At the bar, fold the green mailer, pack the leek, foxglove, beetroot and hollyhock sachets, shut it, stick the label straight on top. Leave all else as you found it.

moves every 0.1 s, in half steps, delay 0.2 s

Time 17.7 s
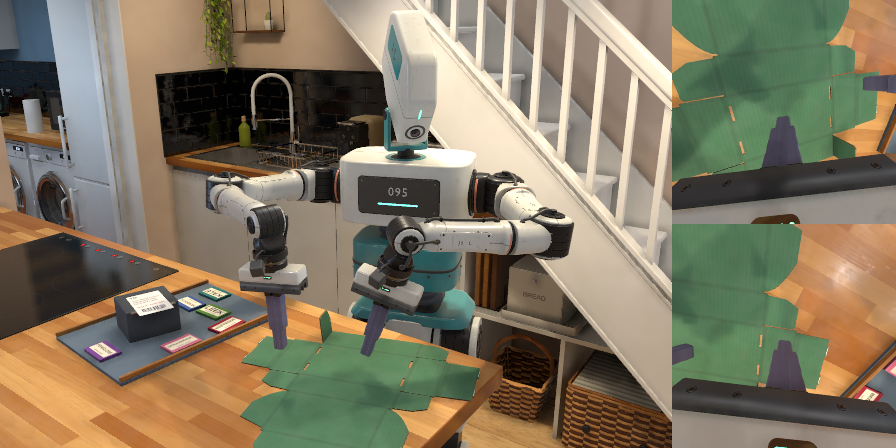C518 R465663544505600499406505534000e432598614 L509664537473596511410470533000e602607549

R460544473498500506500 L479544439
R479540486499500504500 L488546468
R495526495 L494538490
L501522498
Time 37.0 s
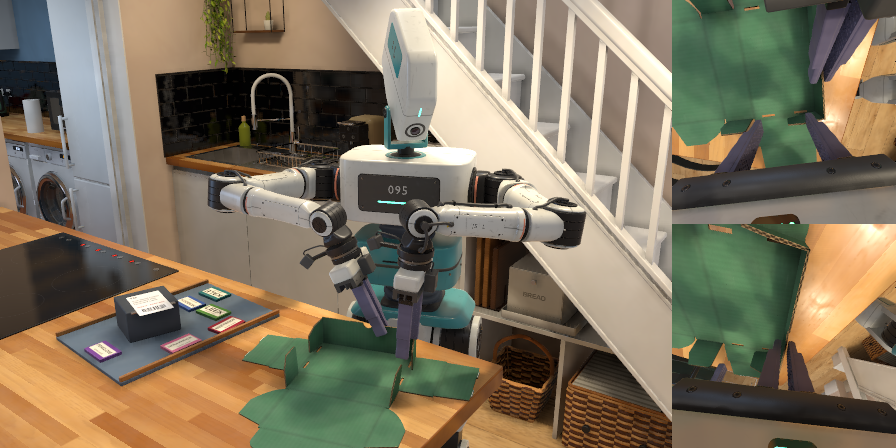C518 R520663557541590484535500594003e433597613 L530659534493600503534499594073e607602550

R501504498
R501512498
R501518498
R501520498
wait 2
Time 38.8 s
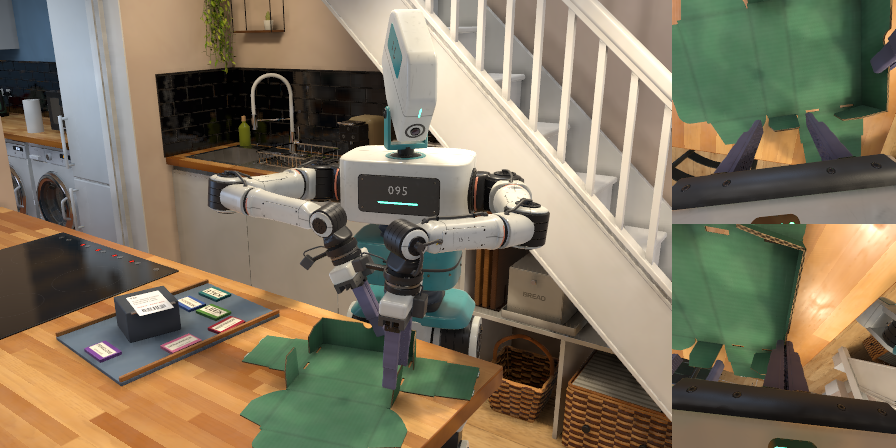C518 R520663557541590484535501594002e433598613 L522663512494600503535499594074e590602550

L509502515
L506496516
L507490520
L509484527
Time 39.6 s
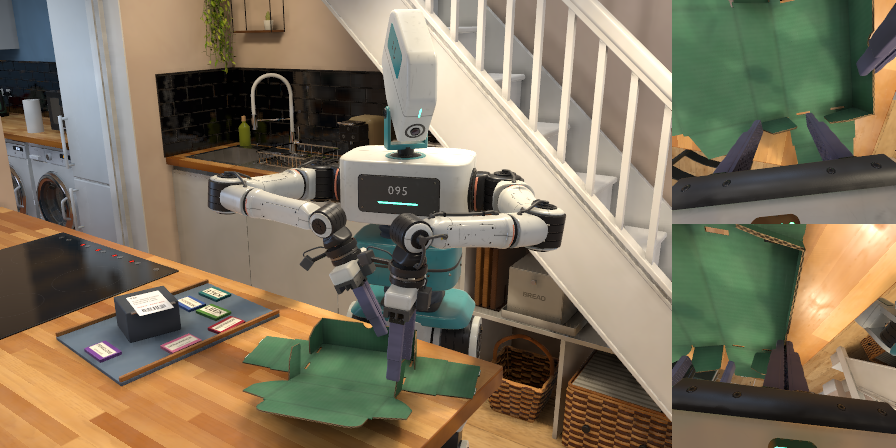C518 R521663557542590485534500594002e433598613 L525661519492600500534502594075e597603549

L515502543
L518508542
L516516541
R497520495502502501500 L516524540
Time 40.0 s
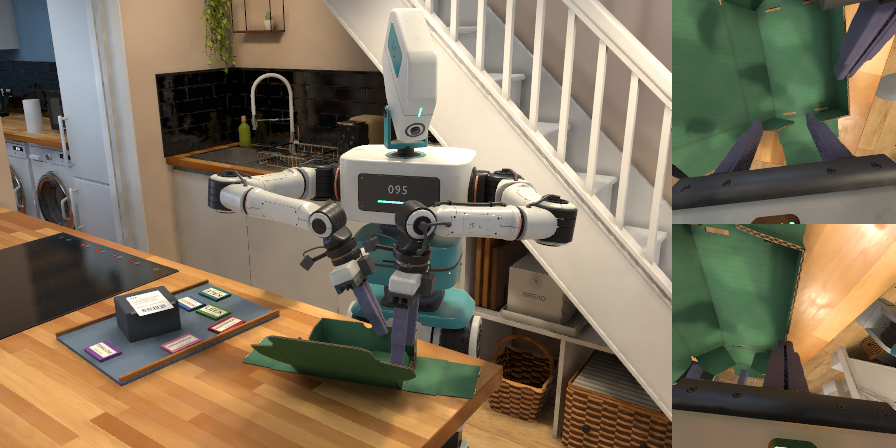C518 R521663557541590485534501594002e433598613 L527657526492600499535503594075e603601549

L514532535
R497520495502502501526 L512536526507500496497
L507536514
L501534504509502496503
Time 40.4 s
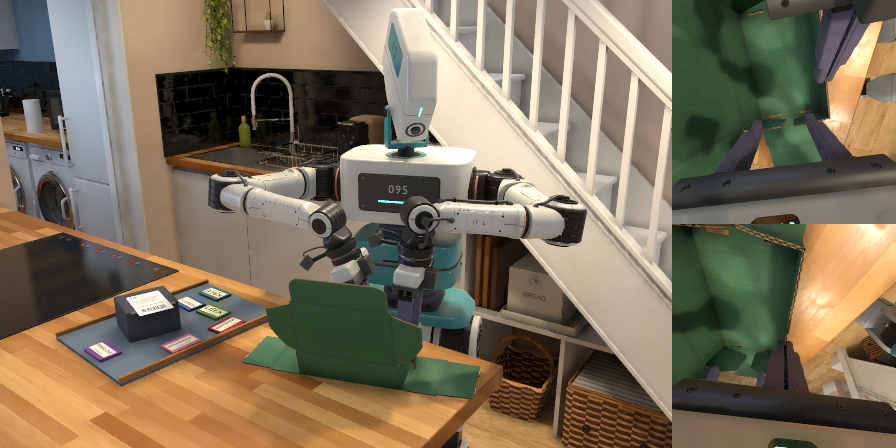C518 R521663557542590485534500594002e433598613 L530658534492600499535504594074e608601550

L493534504
R502508492 L484536506507500498508
R499496496 L480538507
R495488497 L479542509
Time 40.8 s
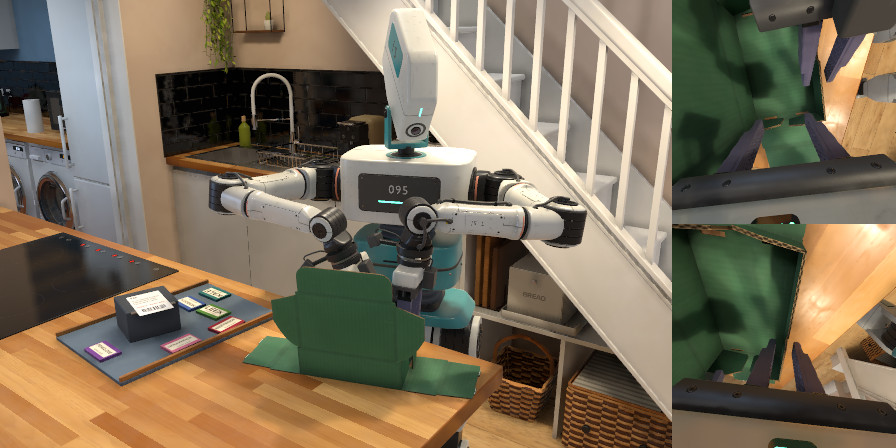C518 R521665557541590485534500594028e434599612 L530659535493600500535503594071e608602550

R479462503500498500500
R460440510499492502495 L498542501
R438452517496472507500
R422476521494454515491
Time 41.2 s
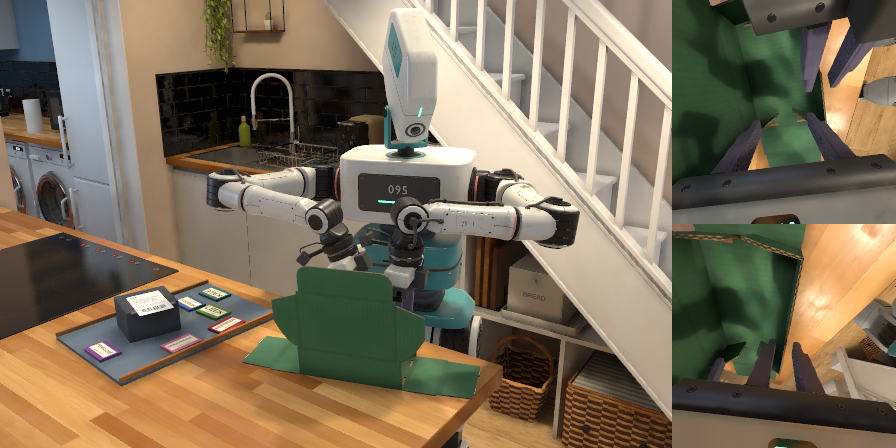C518 R517659558541590485533501594028e432597614 L526659537492600500535503593079e604602549

R414490521493446517500
R414494521493444517496
R414496521495444517500e483492525
R414498519495444517497e486490523
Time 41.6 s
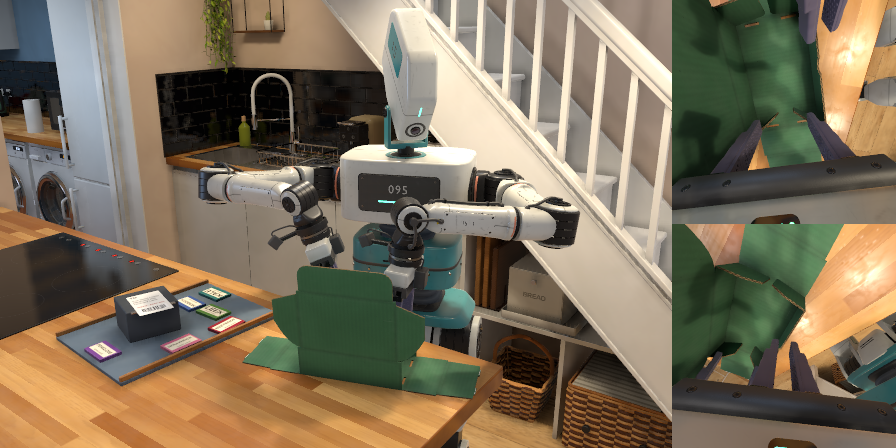C518 R500652563535593493499508600015e426595621 L526659537492600500536503593079e604602549

R412502514493444517500
R410510511493444519497
R408520505493444519500
R407528500493444517500
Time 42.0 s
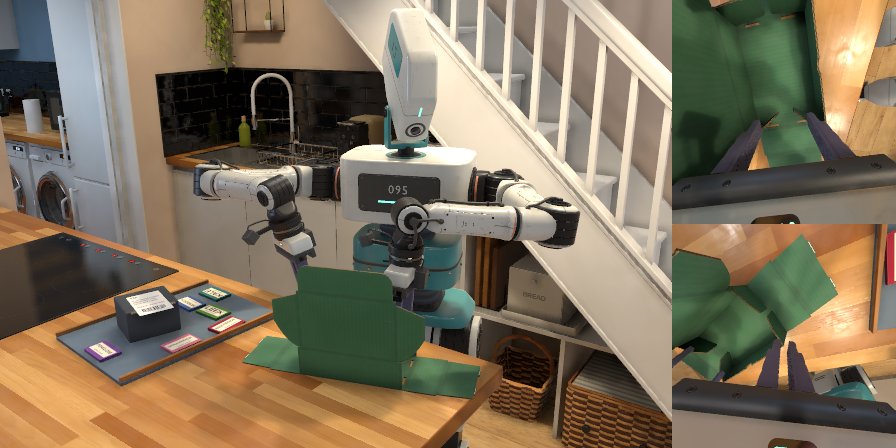C518 R481652568524597501456510589009e422594627 L526659537492600500536503593079e604602549

R404534495493444517500
R403538491493442519491
R404540489493442519500e488506522
R410536489493448517500
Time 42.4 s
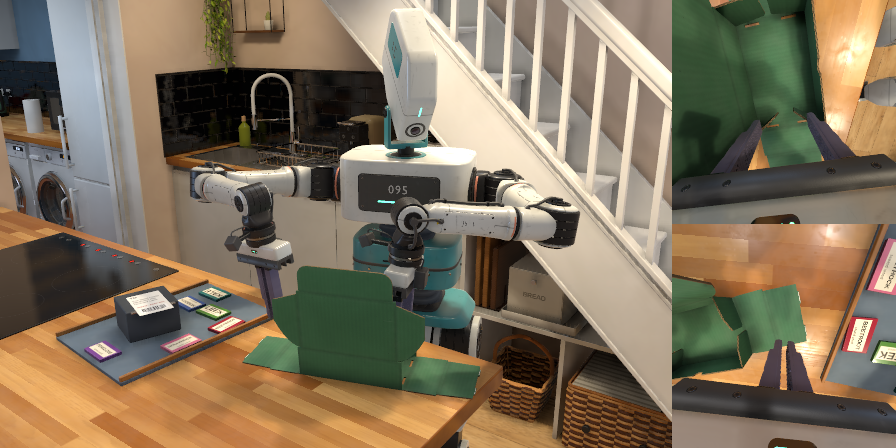C518 R460658569510599502422507562000e419597632 L526659537492600500536503593079e604602549

R444522492497468512500
hold
R499502496
hold
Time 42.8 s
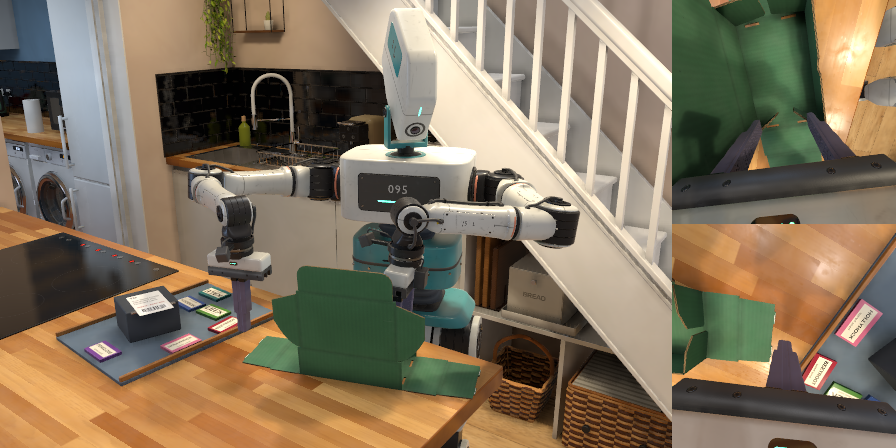C518 R445663568500600500406500535000e416599637 L526659537492600500536503593079e604602549

hold
hold
R500504494
R500506492
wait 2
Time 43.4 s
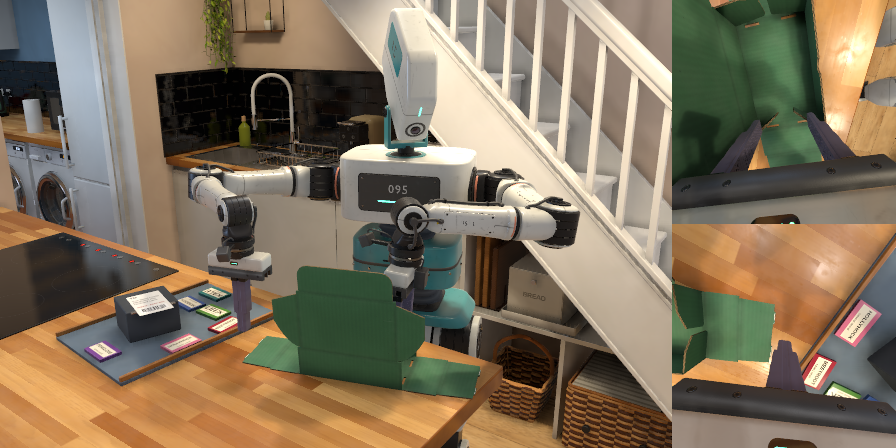C518 R445663568500600500406500535000e416598636 L526659537492600500536503593079e604602549

R503530490500498500500
R506554485500496500500
R506554487
R506540491
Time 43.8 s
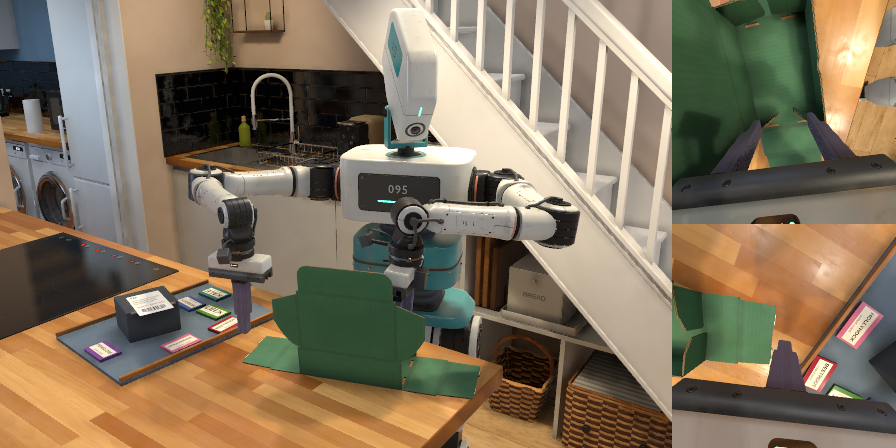C518 R445666567500600500406500535000e417599636 L526659537492600500536503593079e604602549

R510522492
R515508491
R515504490
R515504491499500496500
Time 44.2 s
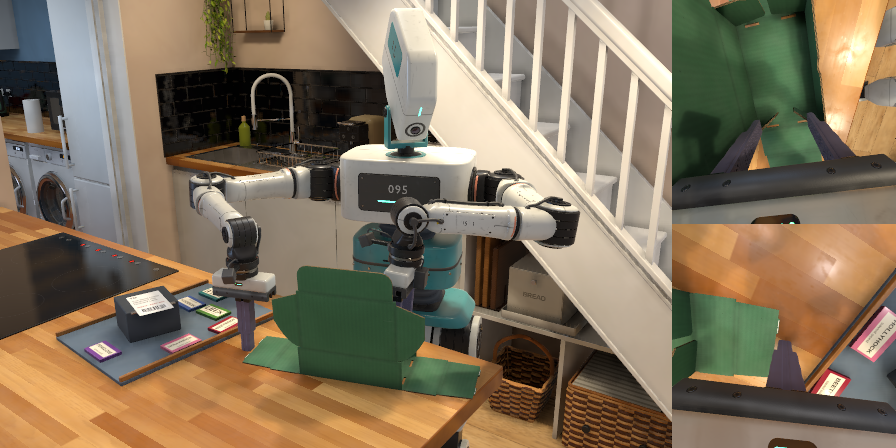C518 R447674565499600500406499534000e417603634 L526659537492600500536503593079e604602549

R513500491494498478500
R515494491486498457500
R517488490481500445500
R517484490478500441500
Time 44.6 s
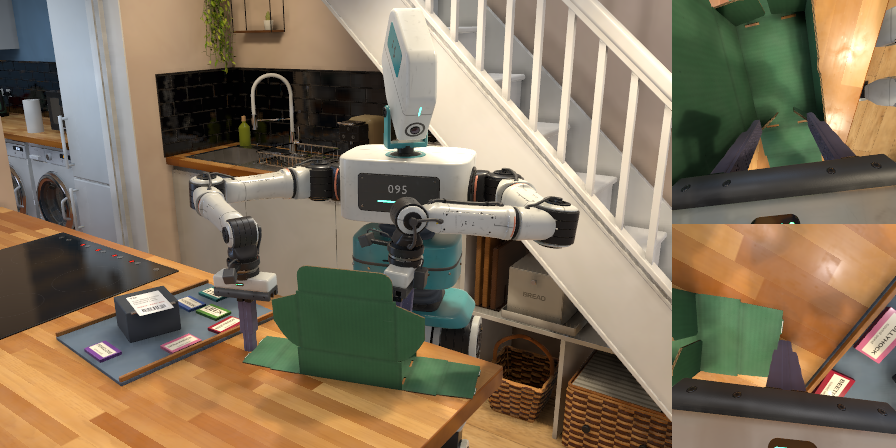C518 R448674565505600498406505534000e417604635 L526659537492600500536503593079e604602549

R520480489477500438500
R524478486480500443500
R536478481485500461500
R547476477491500479500e500502500
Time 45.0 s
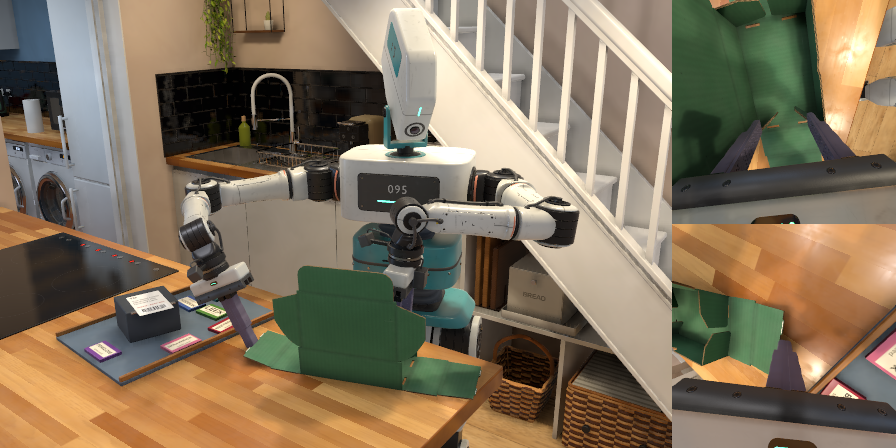C518 R450671565545588484417548530000e412610649 L526659537492600499536503593079e604602549

R547472479497500489500
R542468480498500493512
R540468482
R538466483500500500538
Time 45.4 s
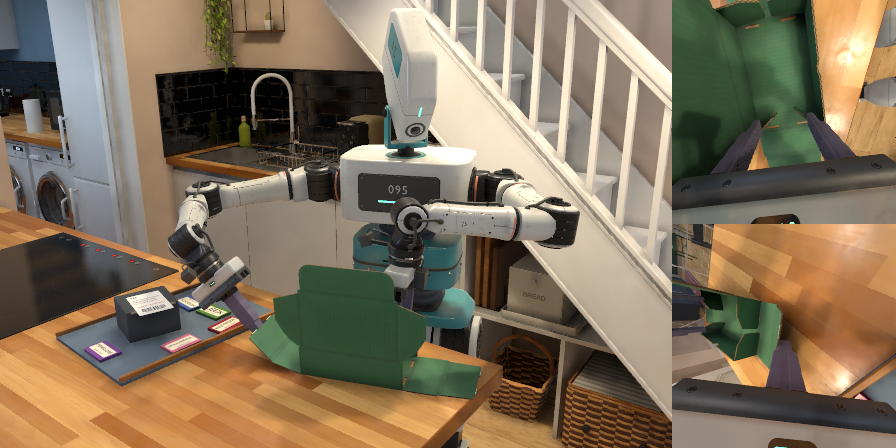C518 R458665561562575478429566525000e411612650 L526659537492600500536503593079e604602549

R536468483503500505500
R538472483504500509500
R542478480504500509500
R547486479504500507500
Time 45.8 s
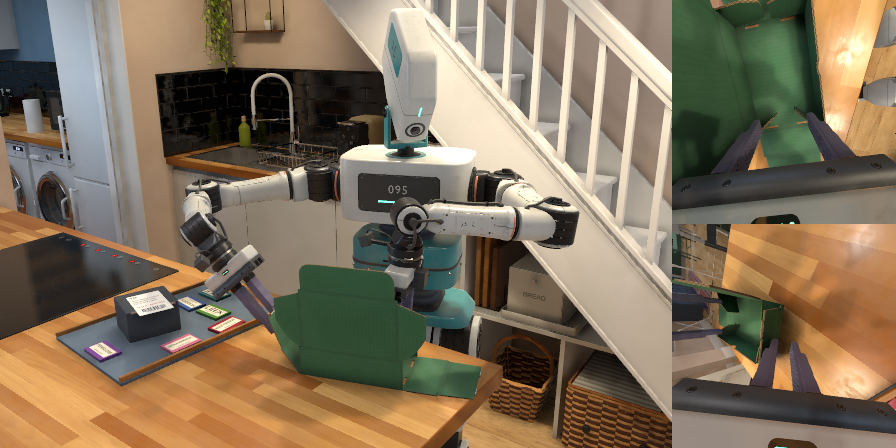C518 R467657558561576478428565525032e412610647 L526659537492600501536502593079e604602549

R549494478506500510500
R547500477505500512500e518478455 Le502514501
R542508480505500514500
R538514481506500516500
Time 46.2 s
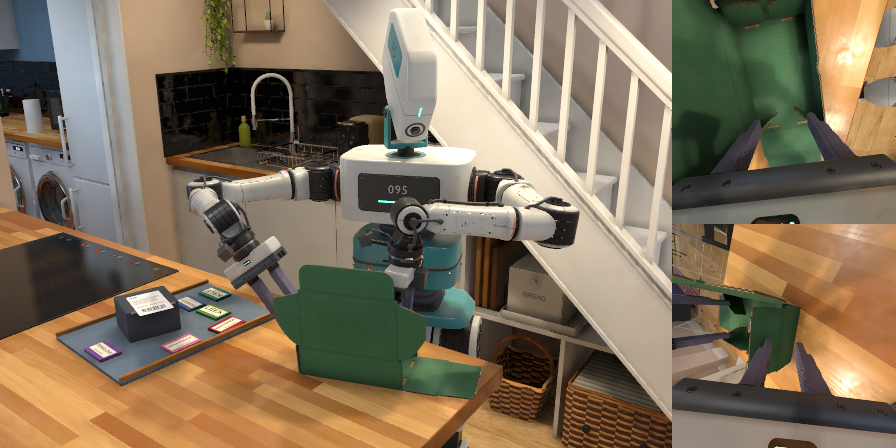C518 R477653555555581480424558527038e415606638 L526659537492600500536503593079e604602549

R531528485509498521500
R520540489509500527500
R508544494512500532500
R499546496515500537500
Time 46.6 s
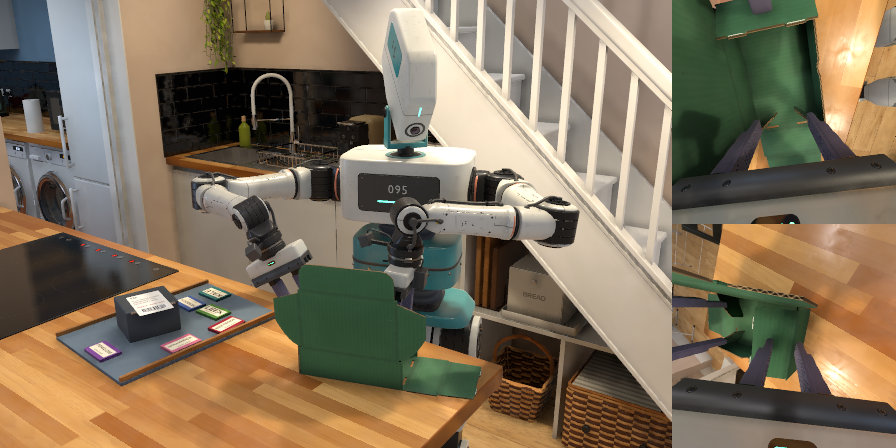C518 R485656552543589485416546530038e421602628 L526659537492600500536503593079e604602549

R492548498516500541500
R487540501515500543484
R485534500515500539500
R488528499513500530462
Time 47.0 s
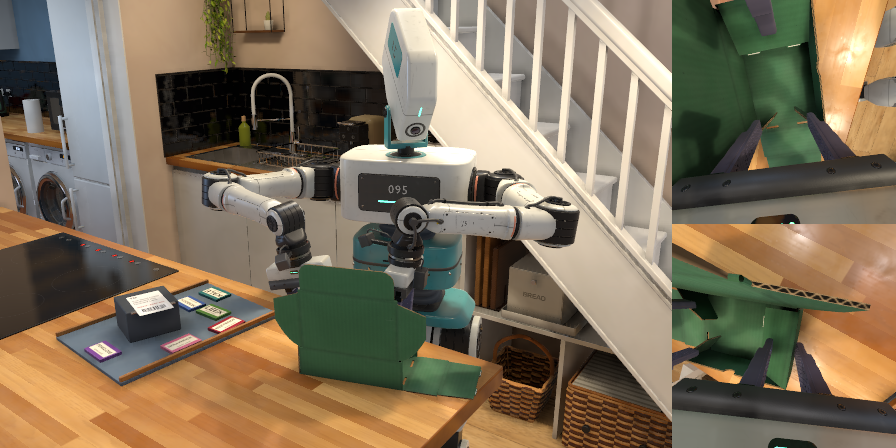C518 R485664552517598493407518533038e430597616 L526659537492600500536503593078e604602549

R490520499509500521500
R489512501506500516500
R487510501
R487514501
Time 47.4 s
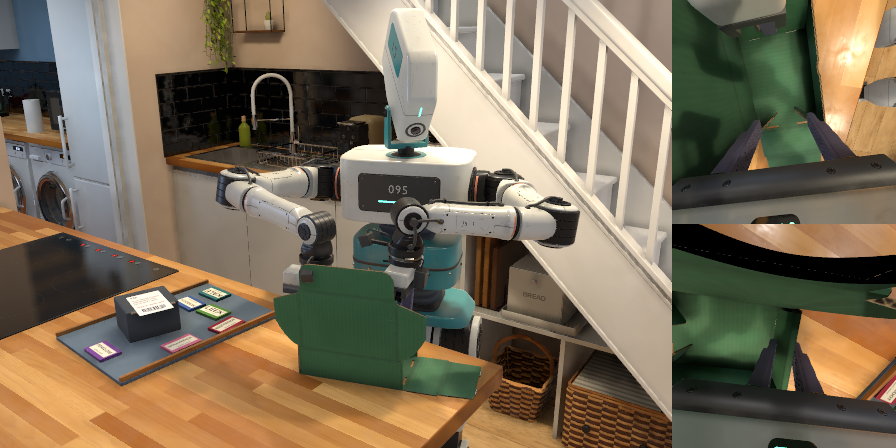C518 R484668552495600502406495533025e440594608 L526659537492600500536503593079e604602549

R492516500503500505500
R499520498501500498500
R499526498500500494500
R499530498499500496500
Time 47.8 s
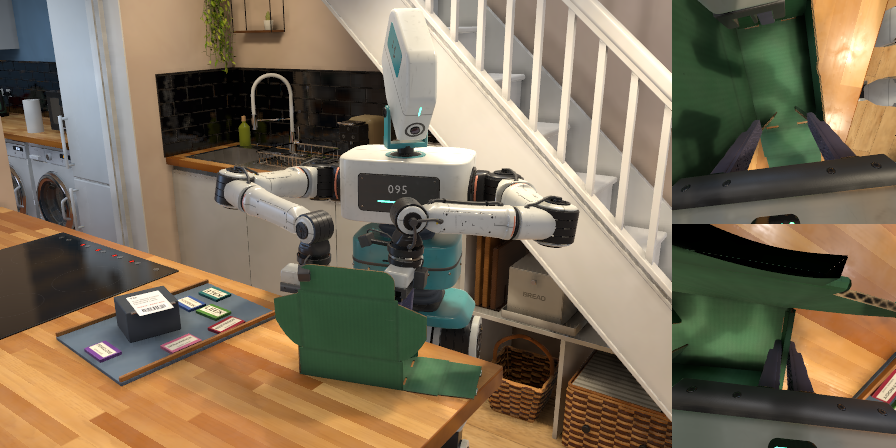C518 R482668553496600501406496534009e438595609 L526659537492600500536503593079e604602549

R496534499504500507500e514504487
R496538499509500521500e536494472
R496542499513500530500e557498457
R496542499515500537500
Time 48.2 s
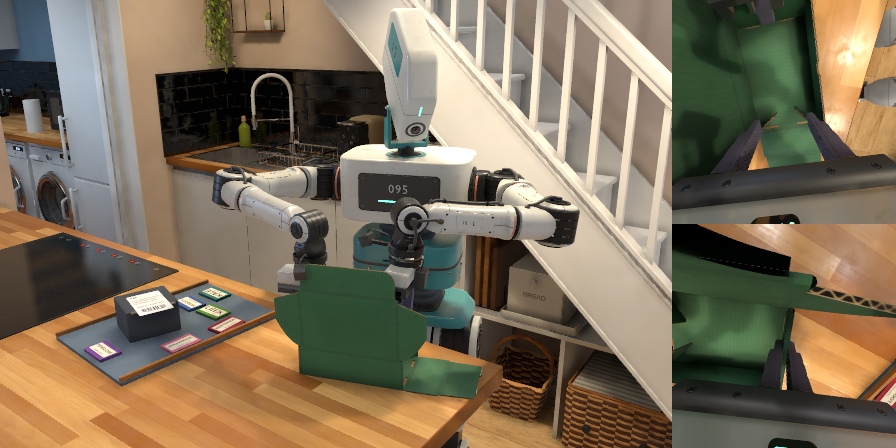C518 R483668553498600500406498534008e437595610 L526659537492600500536503593079e604602549

R496542499511500528500
R499542498
hold
hold
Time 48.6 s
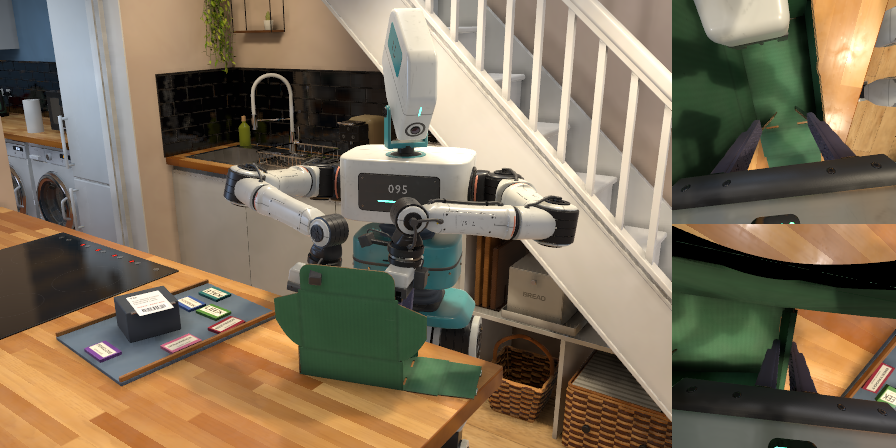C518 R482668553483598506408482533015e445592604 L526659537492600500535503593079e604602549

R501538496500500494500 L511506497507498498500
R503534495494500482500 L524476494507492498489
R501532498497500489500 L554468490502472499500
R498532499502500501500 L582474487501452498477e576480512
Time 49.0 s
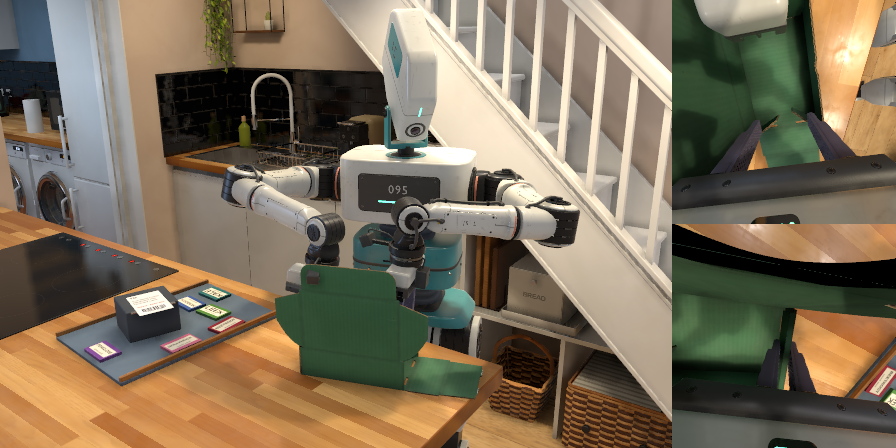C518 R482668552489599503406489533012e443593606 L528658537493600502534500594079e604602549

L591492483502444499500
L584502481505442497483
L567510481503442497500
L553516479503442497488
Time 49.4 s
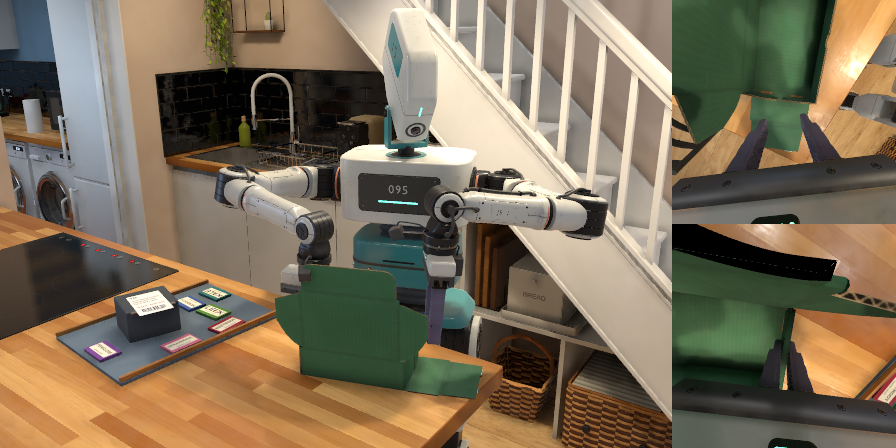C518 R483668552495600501406495533010e438594609 L545653535494600500499500600047e619599552

L545520477503442497500
L540520475503442497489
L535522476503442497500
L534524474503442497489e513502506
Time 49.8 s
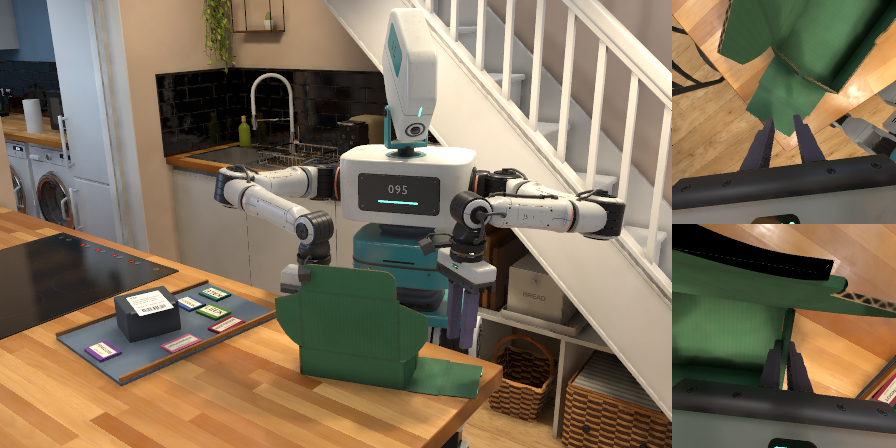C518 R483668552495600501406495533009e438594609 L557656531496600499455499589024e629600555

L532524473501442496500e513502506
L531524475501442496489e511504505
L531524475502442499500e511506505
L529522477501446498500e511506505
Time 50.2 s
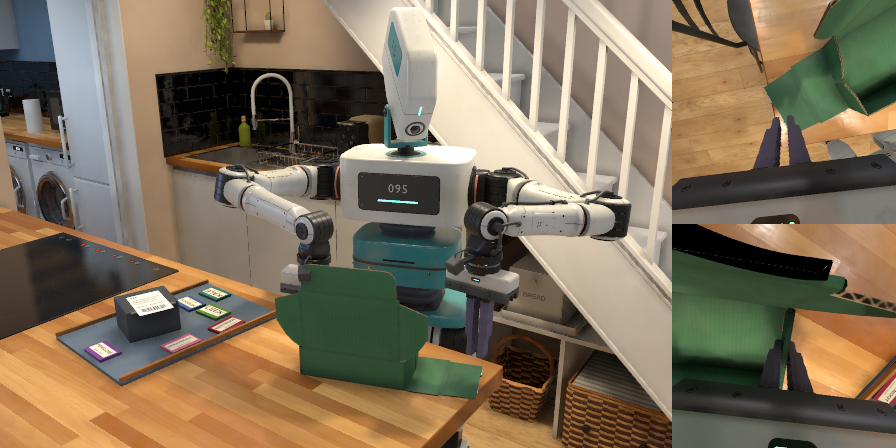C518 R483668552496600501406496533009e438594609 L564660526498600499421499561001e633601557

L517514484501468498500e507500504
L506508493e500502500
L499502496500498500500e500502500
hold
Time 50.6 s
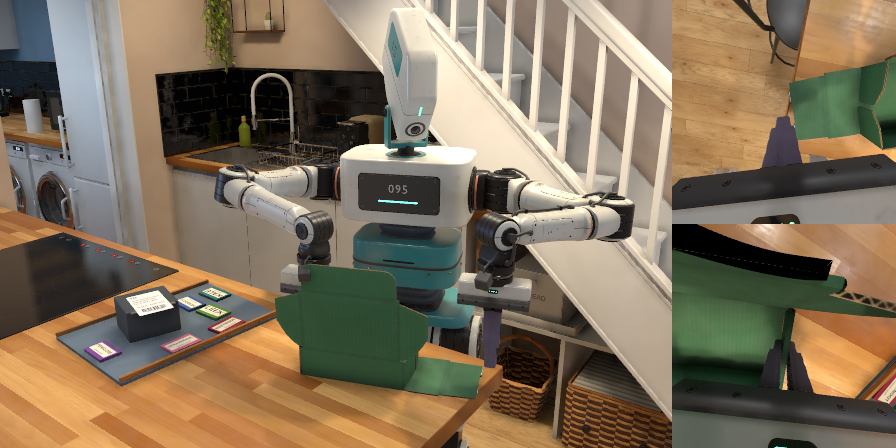C518 R483668552496600501406496533009e438594609 L569663523500600500406500533000e635602558

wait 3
L500506494
L498508493
L498506493
hold
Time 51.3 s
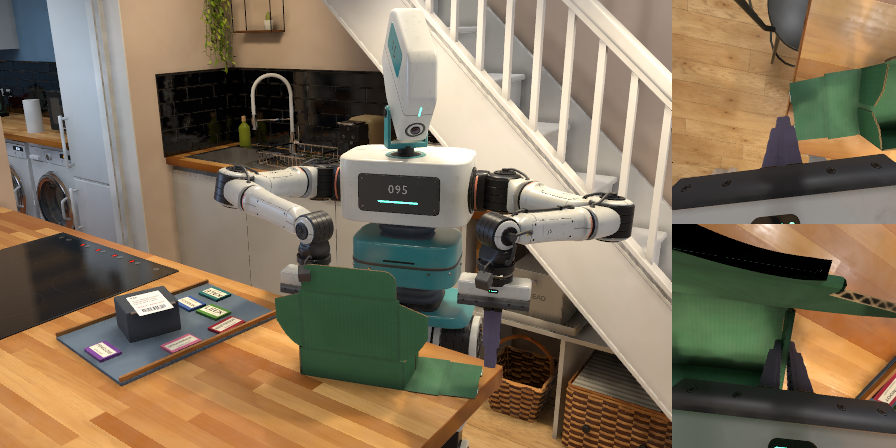C518 R483668552496600501406496533009e438594609 L569663523500600499406500533000e635602558

hold
L501530498
L501556498
L499556498
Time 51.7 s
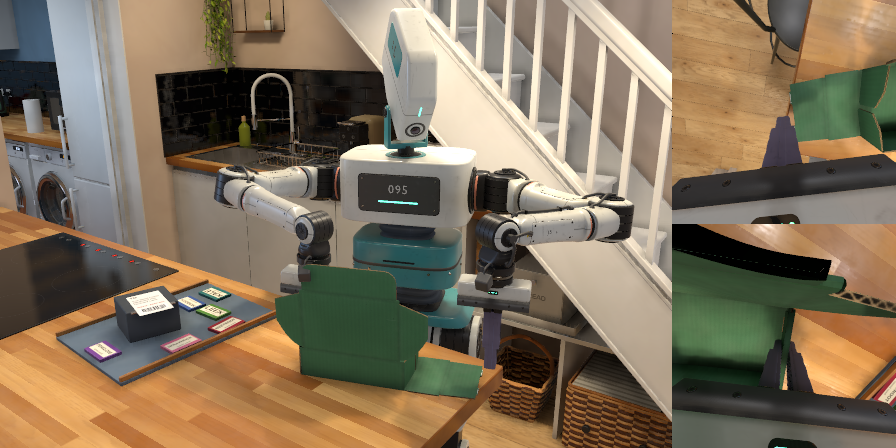C518 R483668552496600501406496533009e438594609 L569664522500600499406500533000e635603558

L495540497
L490522499
L487510501
L483506502
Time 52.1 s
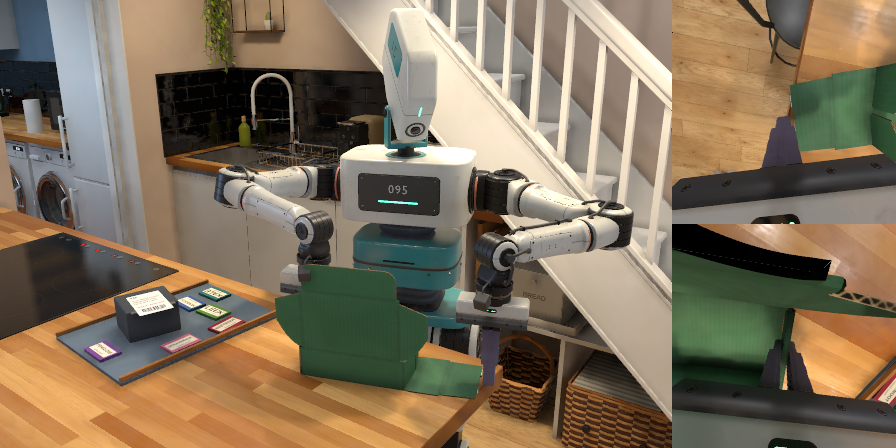C518 R483668552496600501406496533009e438594609 L569674523500600500406500533000e635607558

L482504504503500503500
L487500501509500521500
L487494503516500541500
L485490502521500555500
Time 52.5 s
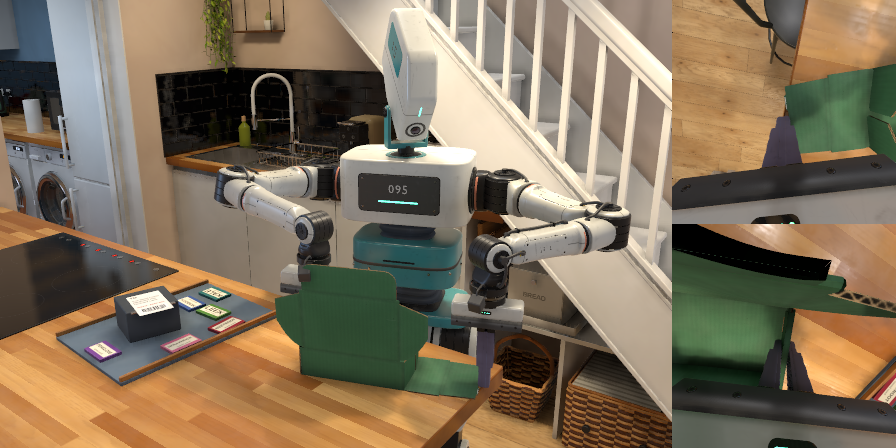C518 R483668552496600501406496533009e438594609 L567674523500600500405500532000e633607557

L484486504522502559500e560516541
L480482505522502559500
L476480506521500555500
L464478511514500541500
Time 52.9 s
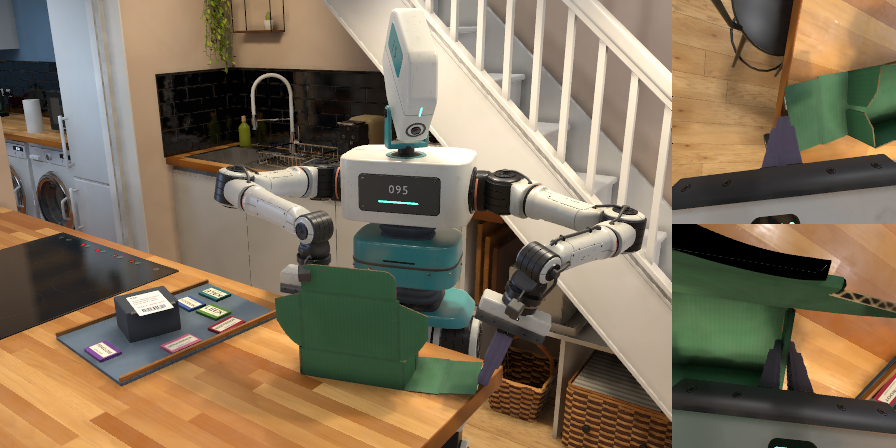C518 R483668552496600501406496533009e438594609 L566672523464593512412462530000e646611564

L451476514506500522500
L451474512503500511500
L456470511502500507512
L460468510
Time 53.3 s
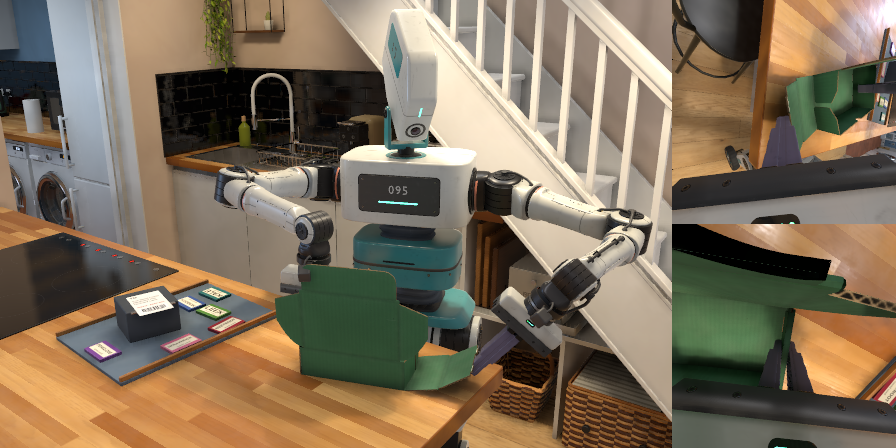C518 R483668552496600501406496533009e438594609 L559667526439576521428436525000e650614568

L460466510502502501538
L460468510499502496500
L460472510496500491500
L456480511497500489500
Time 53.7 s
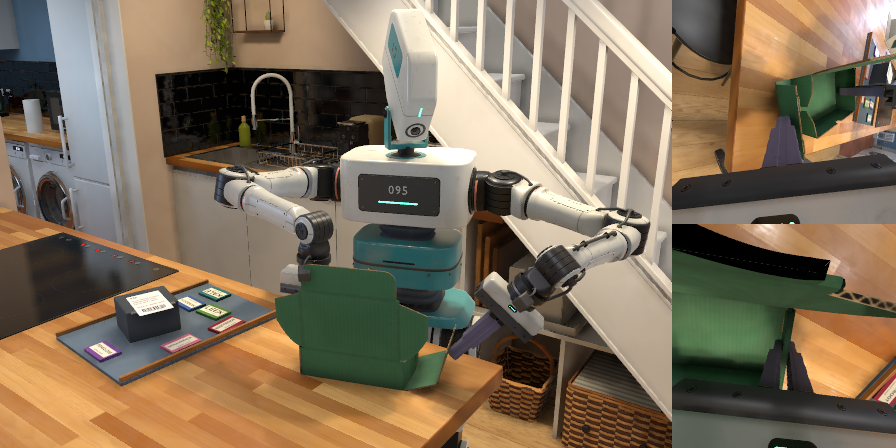C518 R483668552496600501406496533009e438594609 L551659529437575522429434524000e647613566

L451488514498500491500e467482477
L449494513498500491500
L451500512497500489500
L456508511496500484500
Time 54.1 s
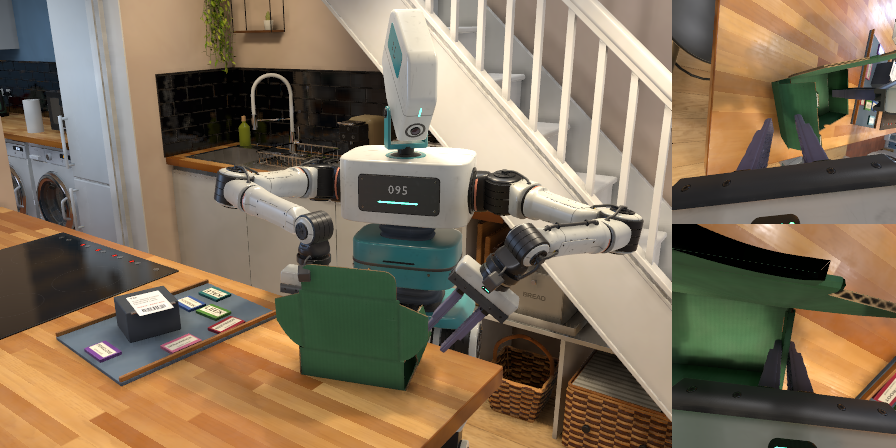C518 R483668552496600501406496533009e438594609 L541654532443580519425439526038e641610561

L463516509494500482500
L471528507493500480500
L481540503491500473500
L490544497490500466500
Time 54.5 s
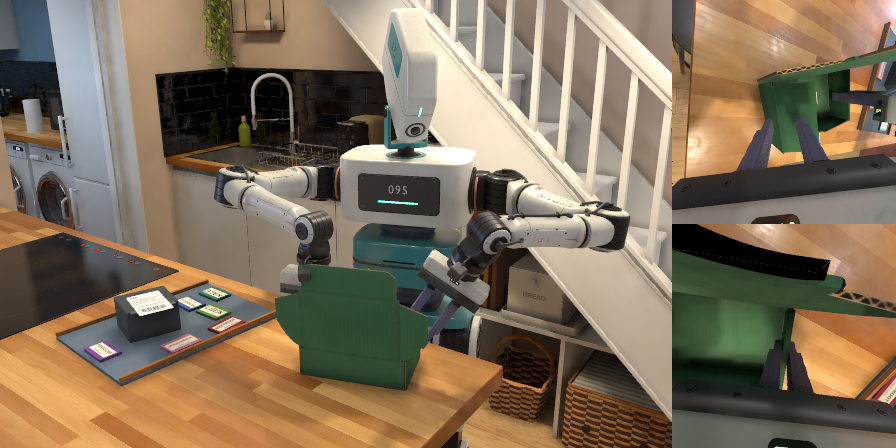C518 R483668552496600501406496533009e438594609 L532655535452586516418450528038e631607556

L499544496489500462500
L506546493486500459500e427472485
L513540491485500457484e424472488
L513532491487500462500
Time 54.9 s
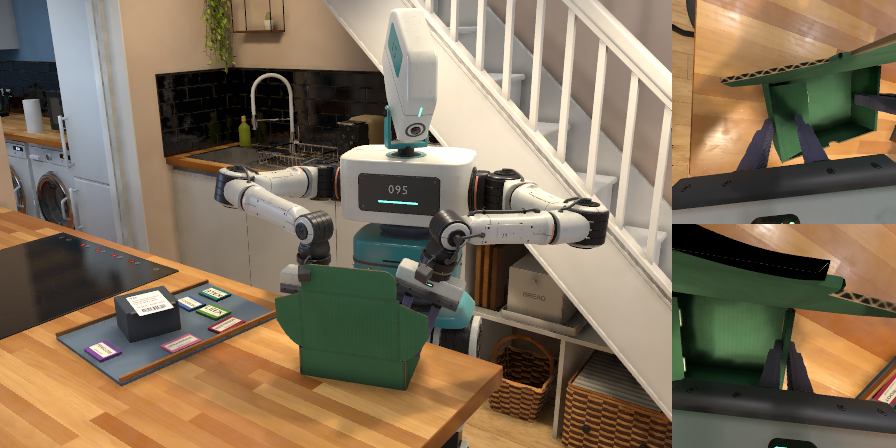C518 R483668552496600501406496533009e438594609 L530662536475596509409474531038e618603551

L508526492491500471462
L510520492494500478500
L510514492494500484500
L513514491
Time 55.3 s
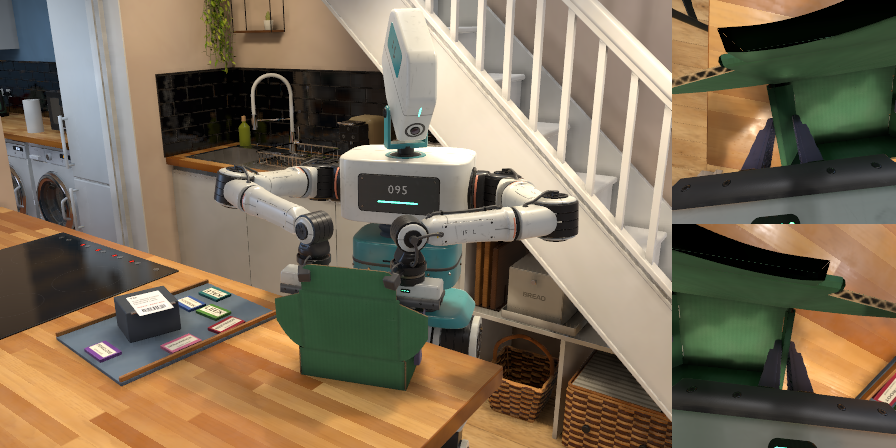C518 R483668552496600501406496533009e438594609 L531668536502600499405502533024e603598550

hold
L513518491498500491500
L513522491499500496500
L510528492500500500500
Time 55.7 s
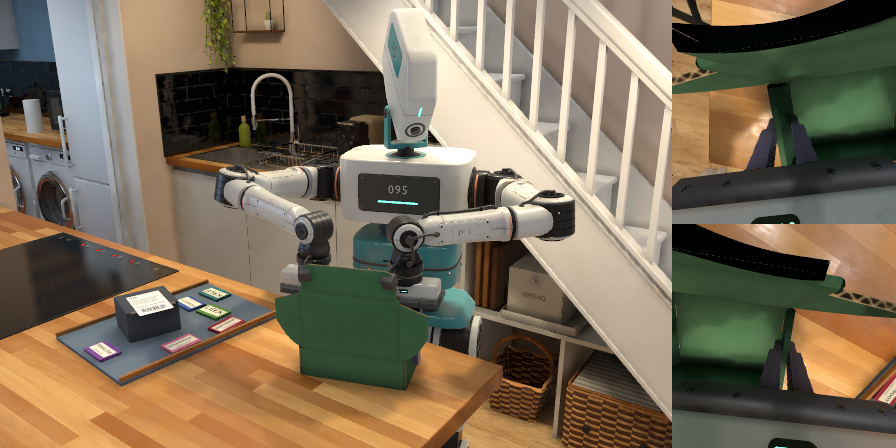C518 R483668552496600501406496533009e438594609 L531668536503600499406503533022e603598550

L510532492500500500500
L508538492497500487500
L508542494491500471500
L510544492487500462500
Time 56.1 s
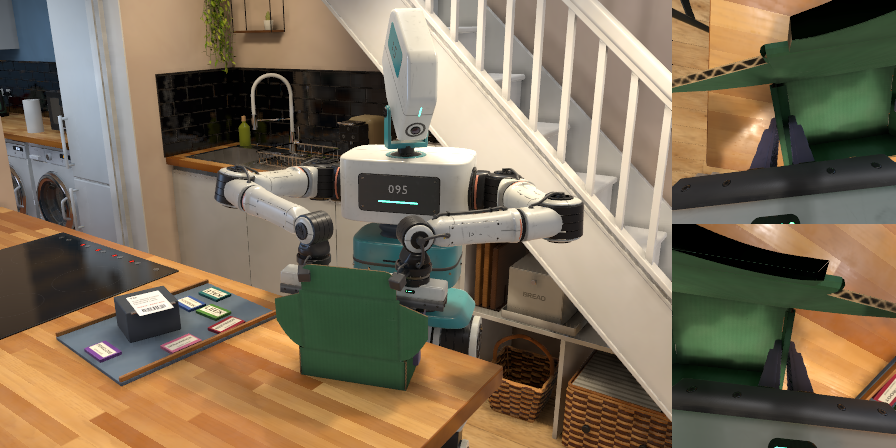C518 R483668552496600501406496533009e438594609 L532668535497600501406496533016e607600550

L510544492489500462500
L508544494493500473500
hold
hold
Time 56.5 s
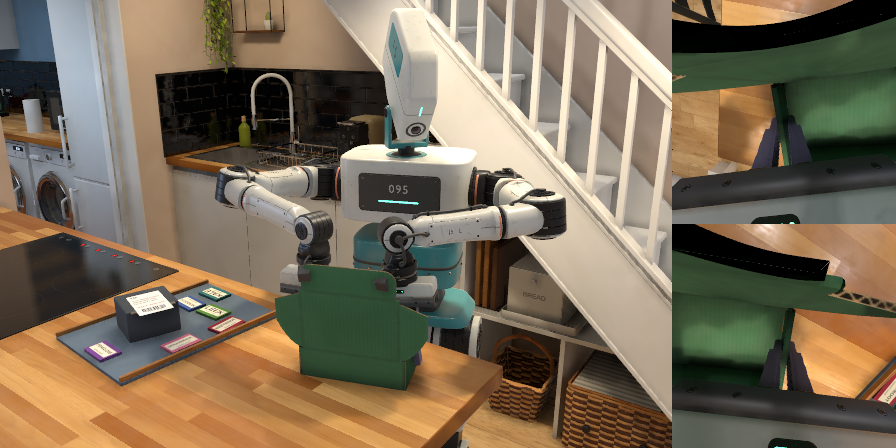C518 R483668552496600501406496533009e438594609 L533668535515599494406516531014e597597550

R498530499504500507521 L499540498
R499522498502500501500 L497532497502500501500
R501512496500500494500 L496526499506500510500
R501510496499500496500 L496524499504500507500
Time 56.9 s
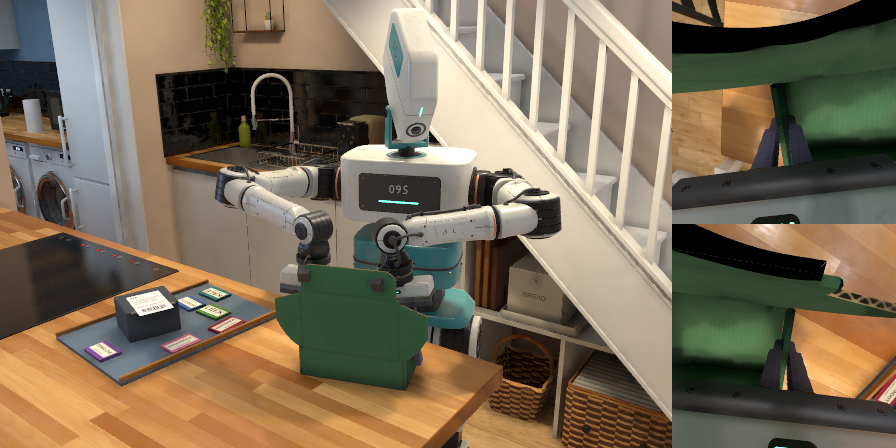C518 R483668552497600500406497533009e438594609 L533668535516598494407518532015e595597550

R498506499502500499500 L499522498
R496474499
R499444498
R499424498
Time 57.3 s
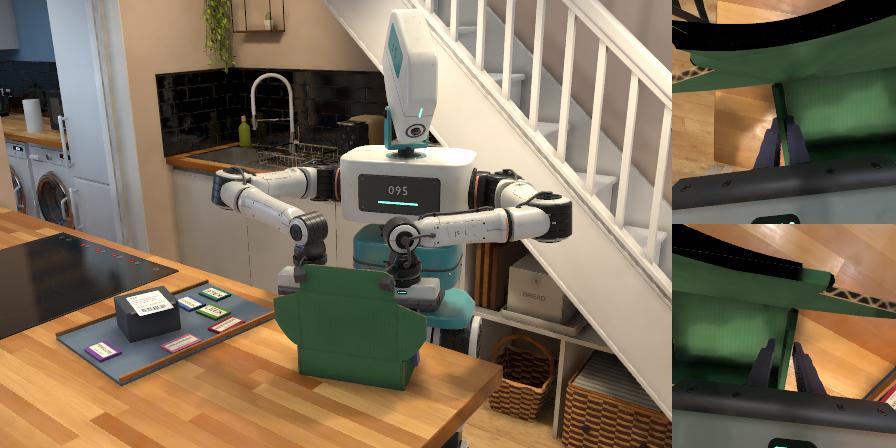C518 R483668552500600500406500533030e436595611 L532668535507600497406508532011e601599550

R502420499498496499500 L504522499498500491510
R529450499482480497497
R556484498464466495500
R566500499456458493500
